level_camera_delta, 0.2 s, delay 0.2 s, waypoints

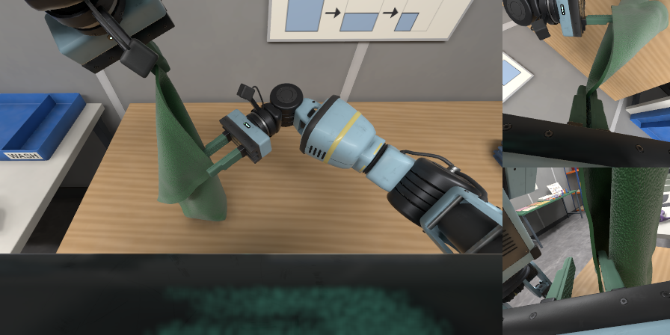R -87 367 298, -78 22 -59, -61 0 79, 35. L -139 183 337, 11 82 57, -88 34 -33, 3. Base. Head 0 52. Camera 1434, 0 79 62, 100 0 0

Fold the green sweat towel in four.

R501509502500500500500 L500499500500500500499 B500499500
